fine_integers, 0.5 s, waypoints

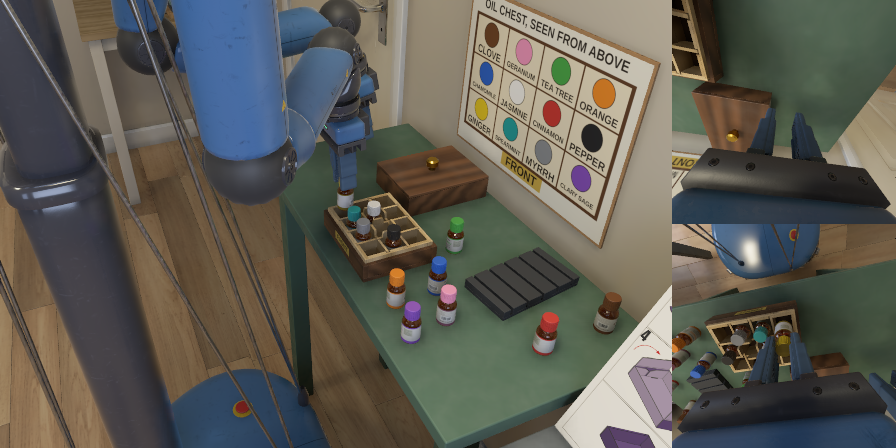R 307 45 114, 7 0 -100, 0 100 0, 20. L 409 199 112, 21 0 -98, -1 100 0, 25. Base. Camera -34 -762 657, 30 75 -59, 92 -38 -1
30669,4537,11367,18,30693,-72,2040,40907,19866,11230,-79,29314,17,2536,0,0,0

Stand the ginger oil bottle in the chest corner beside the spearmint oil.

30693,4540,7197,26,30704,50,32,40911,19869,11229,-49,29298,29,2536,33,5,0
